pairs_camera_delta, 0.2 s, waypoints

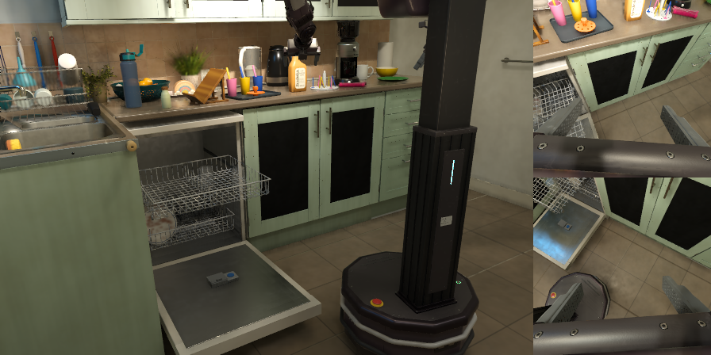R 658 -485 1775, -42 76 50, 44 -31 84, 110. L 136 -461 1642, 1 34 94, 100 -3 0, 110. Base. Camera 1219, -3 -94 -33

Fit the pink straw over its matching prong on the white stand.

R: position x=+0 y=+0 z=+1 rotation rx=-0.1 ry=+0.0 rz=+0.0 | L: position x=+0 y=+0 z=+0 rotation rx=-0.1 ry=+0.0 rz=+0.0 | base forward=+40 left=-7 turn_left=+0.2
